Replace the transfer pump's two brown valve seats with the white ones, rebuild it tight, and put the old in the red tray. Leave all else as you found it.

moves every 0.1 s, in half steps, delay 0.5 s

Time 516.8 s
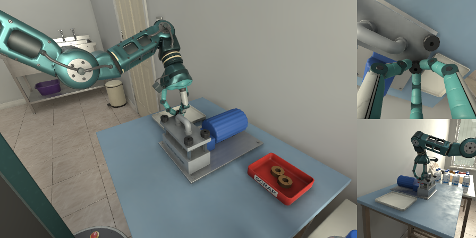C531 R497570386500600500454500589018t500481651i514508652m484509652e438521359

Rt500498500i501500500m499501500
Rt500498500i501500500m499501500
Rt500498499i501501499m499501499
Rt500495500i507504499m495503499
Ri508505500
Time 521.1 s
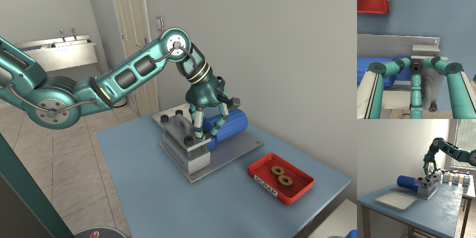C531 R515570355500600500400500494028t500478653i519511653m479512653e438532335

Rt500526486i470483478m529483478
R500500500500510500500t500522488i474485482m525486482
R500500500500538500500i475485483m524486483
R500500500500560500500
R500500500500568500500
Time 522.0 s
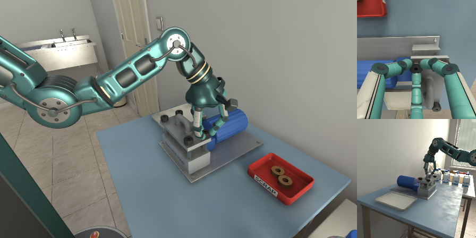C531 R515570355500600500400500507019t500482652i515508652m485509652e438532336

R500498500500570500500
R500498500499570502500
R501500498499558502500
R499498497500532500500t500523488i473484481m526484481
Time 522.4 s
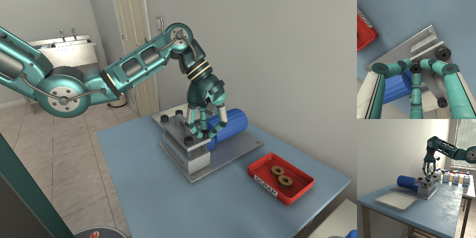C531 R515570355500600500417500556019t500482652i515508652m485509652e442528340

R499498497t500525486i470482477m529483478
Rt500528484i468480474m532481475
Rt500529483i467480473m533480473
Rt500518491i478487486m522487486
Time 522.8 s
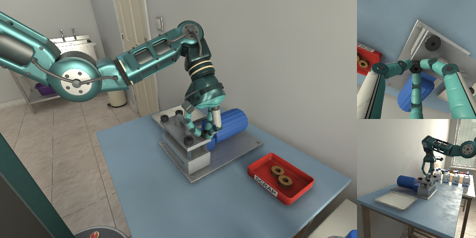C531 R515570355500600500457500590019t500482652i515508652m484509652e448521345

Rt500503499i496497498m504498498
Rt500499500i501500500m499500500
Rt500498500i501501500m499501500
Rt500498500i501501500m499501500
Rt500498499i502501499m499501499
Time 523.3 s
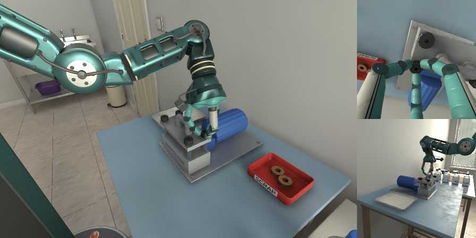C531 R515570355500600500470500595019t500482652i515509652m484509652e450519345

Rt500495500i506503500m496502500
Rm495503499
Rm496502500
Rm499501500
R499500502500488500500
R499500502500458500500
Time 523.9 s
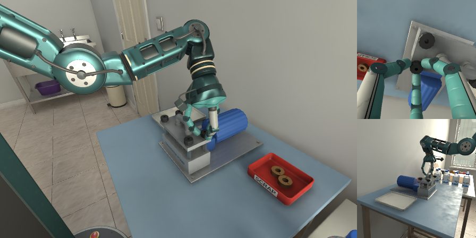C531 R515570355500600500470500595025t500479652i517510653m481511653e450519345

R500500500500434500500
R499500497500424500500
R499500497500424500500
R500500500500424500500
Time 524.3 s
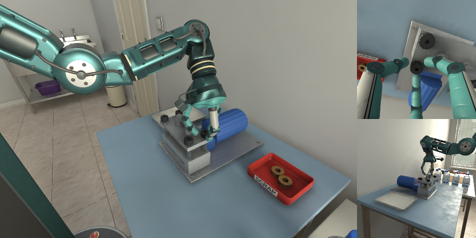C531 R515570355500600500470500595035t500475653i522513653m477513652e450519345

R500500500501436498500
R500500500501466498500
hold
R500500500
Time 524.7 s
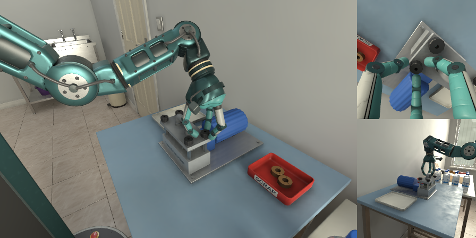C531 R515570355499600500433500574035t500475653i522513653m478513652e444525342

hold
Rt500505500i496497500m504498500
Ri495497500
Rt500505500m504498500
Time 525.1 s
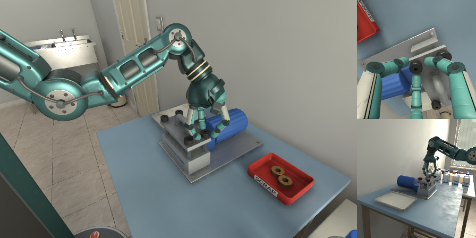C531 R515570355500600500408500538035t500475653i523513653m478513652e440530339

Rt500505500i495497500m504497500
Rt500501500i495497500m504498500
Ri495497500m501500500
Rt500505498i495497498m505497498
Rt500517492i482489488m519489489
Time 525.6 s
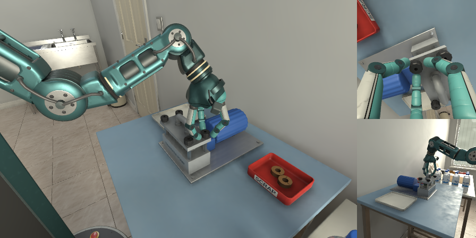C531 R515570355500600500408500538029t500478653i520511653m480512652e440530339

Rt500524488i474485481m527484482
hold
R499498502500512500500t500523488i475485482m527484482
R499498502500542500500m528484481
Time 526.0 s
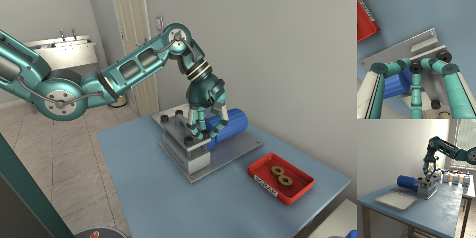C531 R515570355500600500408500538023t500479653i516509654m482510653e440530339

R501500503500566500500t500524487i474485481m529483480
R501500503500576500500t500527484i471483477m532481476
R502498501500578500500t500529482i468481474m534479473
R502498501499578502500
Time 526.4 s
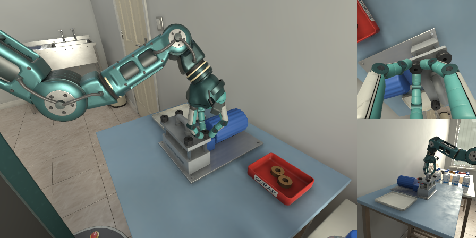C531 R515570355500600500408500539019t500482652i514508652m483510652e440530338

R500498500499568502500
R500498500500538500500m533480474
hold
hold
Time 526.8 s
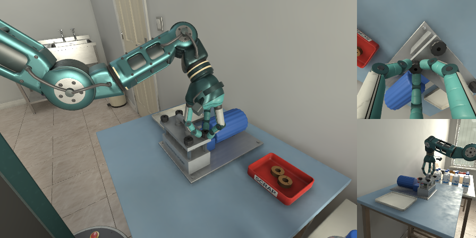C531 R515570355500600500436500577018t500482652i514508652m484509652e444526342

hold
hold
hold
R500496500
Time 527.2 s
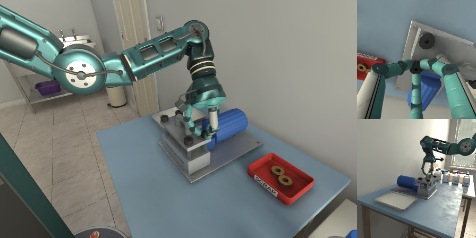C531 R515570355500600500469500595018t500482652i514508652m484509652e450519345

hold
Rt500528483m533480474
Rm533480473
Rm533480473
Rt500518491i479488486m522486486
Rt500503499i496498499m504497499
Rt500499500i501500500m499500500
R500498500t500499500i501500500m499501500
Rt500499499i501500499m499501499
Rt500498499i501501499m498501499
Rt500493499i506504499m494503499
Rt500493500i507504499m495503500
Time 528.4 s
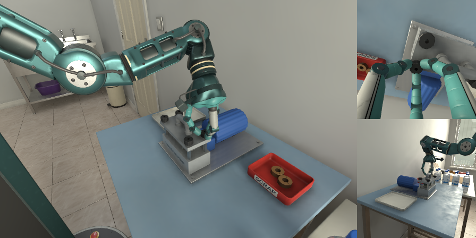C531 R515570355500600500469500595020t500481652i515509653m483510653e450519345

Rt500496501i505503501
hold
R500494500i502501501
R497476501500498500500
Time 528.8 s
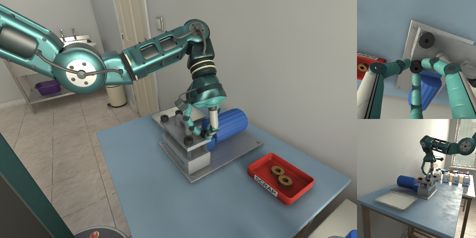C531 R515570355500600500470500595025t500479652i518510652m481511652e450519345

R495460504500492500500
R487452509500482500500
R479454514500472500500
R476468517500466500500
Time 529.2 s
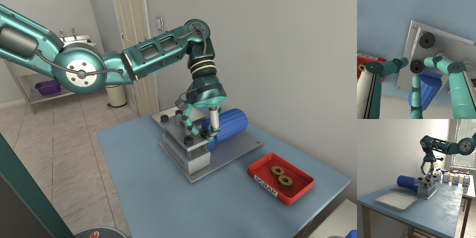C531 R516569355500600500470500595036t500473653i522513652m477513652e450518345

R477482518498464499500
R477490518500464500500
R477494519499464502500
R477496519500464500500
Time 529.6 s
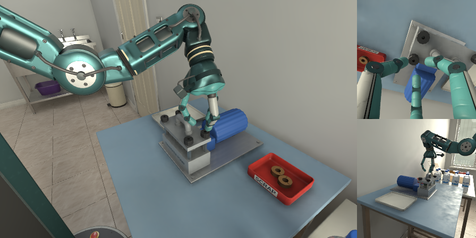C531 R514561357500600501461499592037t500474653i523514652m477513652e449519346

R477498518500466500500
R476500517500466500500
R477498518500464500500
R477500518502464501500
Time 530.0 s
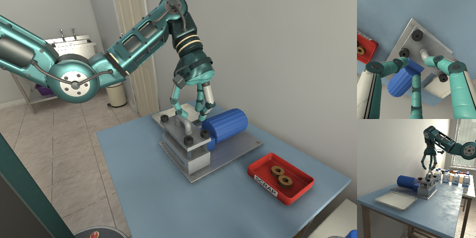C531 R508557360500600500437500578037t500474653i523514652m477513652e444524346

R477500518502464501500
R477500518500466500500
R475498519500466500500
R475498519500464500500
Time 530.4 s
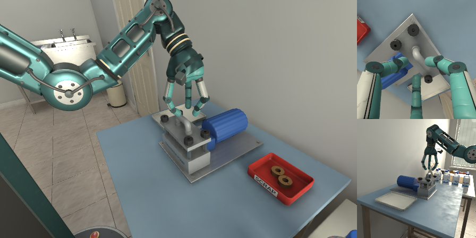C531 R503556365500600500419500558037t500474653i523514652m477513652e439528346

R477500518500464500500
R477500518500466500500
R477502518502466501500
R477504518502464501500
